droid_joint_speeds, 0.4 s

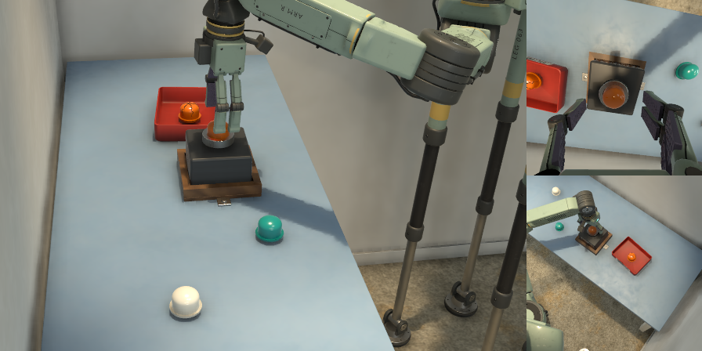R joints -40 103 76 99 77 99 132, 722 -102 139, 6 -2 -100, 24 97 0, 87. Torso joints 555. Base. Camera 1318 906 768, -48 -69 -54, -84 55 4

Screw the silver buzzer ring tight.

[-0.41, 0.14, -0.43, 0.64, 0.14, -0.20, -0.30, 0.25, 0.000, 0.000, 0.000, 0.000]
